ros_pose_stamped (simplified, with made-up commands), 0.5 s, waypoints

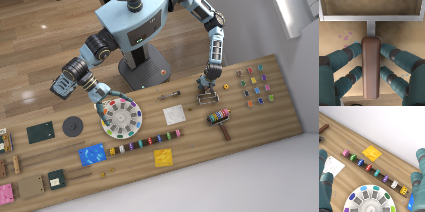R 378 -334 402, 86 9 -50, 19 -97 14, 112, tips 19 -66 131, 19 66 131, -19 66 131, -19 -66 131. L 499 148 26, 9 -5 -99, -47 -89 0, 20, tips 19 17 130, 19 -19 131, -19 -19 131, -19 17 130. Base. Camera 541 -246 1164, -9 8 -99, 61 79 0
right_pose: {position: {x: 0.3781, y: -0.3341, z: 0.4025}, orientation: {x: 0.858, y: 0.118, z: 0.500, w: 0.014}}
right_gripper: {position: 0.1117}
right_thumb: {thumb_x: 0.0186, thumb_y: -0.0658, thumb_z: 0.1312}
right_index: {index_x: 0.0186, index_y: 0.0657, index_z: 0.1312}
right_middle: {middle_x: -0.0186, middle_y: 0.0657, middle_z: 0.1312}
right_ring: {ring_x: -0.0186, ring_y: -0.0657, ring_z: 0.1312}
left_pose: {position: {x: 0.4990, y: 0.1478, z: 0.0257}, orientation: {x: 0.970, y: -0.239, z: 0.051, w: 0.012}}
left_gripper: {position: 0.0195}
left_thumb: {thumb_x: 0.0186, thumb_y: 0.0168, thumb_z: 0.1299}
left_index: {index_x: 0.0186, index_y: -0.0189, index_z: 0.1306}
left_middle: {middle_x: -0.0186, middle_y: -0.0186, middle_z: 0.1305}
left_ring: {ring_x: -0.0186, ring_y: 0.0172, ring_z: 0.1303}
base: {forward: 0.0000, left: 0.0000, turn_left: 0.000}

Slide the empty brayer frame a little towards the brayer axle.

right_pose: {position: {x: 0.3775, y: -0.3338, z: 0.4026}, orientation: {x: 0.857, y: 0.118, z: 0.501, w: 0.015}}
left_pose: {position: {x: 0.4548, y: 0.1387, z: 0.0197}, orientation: {x: 0.964, y: -0.260, z: 0.051, w: 0.013}}
left_gripper: {position: 0.0046}
left_thumb: {thumb_x: 0.0186, thumb_y: -0.0022, thumb_z: 0.1219}
left_index: {index_x: 0.0186, index_y: 0.0121, index_z: 0.1145}
left_middle: {middle_x: -0.0186, middle_y: 0.0123, middle_z: 0.1145}
left_ring: {ring_x: -0.0186, ring_y: -0.0113, ring_z: 0.1151}
